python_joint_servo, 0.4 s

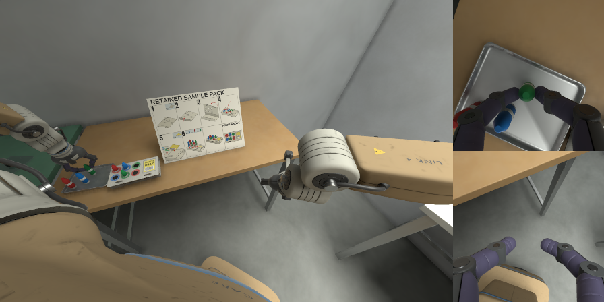R joints 96 -5 -100 99 -78 -29 -93, 422 10 126, 52 14 -84, 28 -96 1, 28, tips 0 -23 146, 0 22 146. L joints -6 111 -55 86 -20 6 -111, 193 761 57, 14 31 -94, 91 -41 0, 14, tips 0 14 146, 0 -16 147. Torso joints 498. Base. Camera 93 40 570, 63 31 -71, 44 -90 0
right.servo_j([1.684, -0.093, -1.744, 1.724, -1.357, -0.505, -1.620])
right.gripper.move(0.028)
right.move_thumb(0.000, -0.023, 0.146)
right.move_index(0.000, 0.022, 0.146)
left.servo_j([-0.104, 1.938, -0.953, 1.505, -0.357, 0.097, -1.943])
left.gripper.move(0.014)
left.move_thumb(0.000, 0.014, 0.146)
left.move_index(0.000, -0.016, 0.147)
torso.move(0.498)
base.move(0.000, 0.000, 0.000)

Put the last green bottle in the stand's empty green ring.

right.servo_j([1.684, -0.092, -1.744, 1.726, -1.357, -0.506, -1.619])
right.gripper.move(0.029)
left.servo_j([-0.041, 2.088, -0.994, 1.583, -0.370, 0.175, -1.906])
left.gripper.move(0.001)
left.move_thumb(0.000, 0.003, 0.142)
left.move_index(0.000, 0.000, 0.140)
